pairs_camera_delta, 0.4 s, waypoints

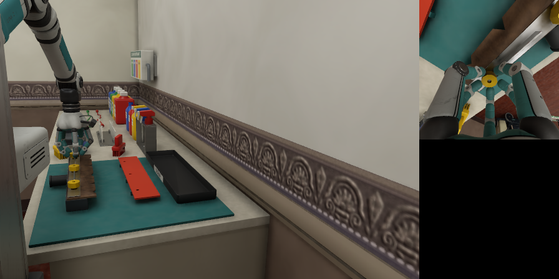R -490 46 1183, -3 97 23, -98 1 -18, 33, tips 0 -25 145, 26 -8 146, 15 21 147, -12 20 142, -22 -6 145. Camera 411, 3 -97 -23

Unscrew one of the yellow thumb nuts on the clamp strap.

position x=-1 y=+0 z=+0 rotation rx=-1.3 ry=+47.4 rz=+11.4 grip=+1 thumb thumb_x=+0 thumb_y=-1 thumb_z=+0 index index_x=+0 index_y=+0 index_z=+0 middle middle_x=+0 middle_y=+1 middle_z=+0 ring ring_x=+0 ring_y=-1 ring_z=+0 little little_x=-1 little_y=-2 little_z=+1
